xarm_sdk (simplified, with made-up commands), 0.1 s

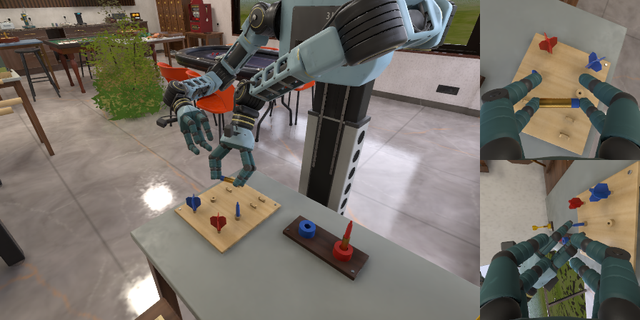R 477 -106 162, 25 90 -36, -10 -35 -93, 26, tips 19 -21 131, 19 21 131, -19 21 131, -19 -21 131. L 481 -3 100, 54 16 -82, 36 -93 6, 45, tips 19 31 131, 19 -30 131, -19 -34 131, -19 34 131. Base. Camera 828 403 487, -59 -61 -53, -71 70 -2
right.set_servo_cartesian([477.3, -105.6, 162.4, -111.4, 0.2, -15.4])
right.set_gripper_position(198)
right.move_thumb(18.5, -21.3, 131.2)
right.move_index(18.6, 20.9, 130.9)
right.move_middle(-18.6, 21.1, 130.8)
right.move_ring(-18.6, -20.7, 131.2)
left.set_servo_cartesian([480.7, -3.0, 100.4, 176.0, -34.3, 23.6])
left.set_gripper_position(346)
left.move_thumb(18.6, 31.1, 131.1)
left.move_index(18.6, -30.5, 131.3)
left.move_middle(-18.6, -33.7, 131.1)
left.move_ring(-18.6, 34.1, 131.3)
base.move(0.0, 0.0, 0.0)

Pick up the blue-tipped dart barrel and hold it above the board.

right.set_servo_cartesian([477.6, -105.5, 162.3, -111.5, 0.2, -15.4])
right.set_gripper_position(200)
right.move_thumb(18.5, -21.4, 131.3)
right.move_index(18.6, 20.8, 130.9)
right.move_middle(-18.6, 21.6, 131.5)
right.move_ring(-18.6, -21.7, 130.4)
left.set_servo_cartesian([485.2, -11.6, 118.9, 167.8, -20.9, 37.7])
left.set_gripper_position(349)
left.move_thumb(18.6, 31.0, 131.3)
left.move_index(18.6, -30.9, 131.4)
left.move_middle(-18.6, -25.7, 130.6)
left.move_ring(-18.6, 27.1, 130.3)
base.move(0.0, 0.1, 0.0)
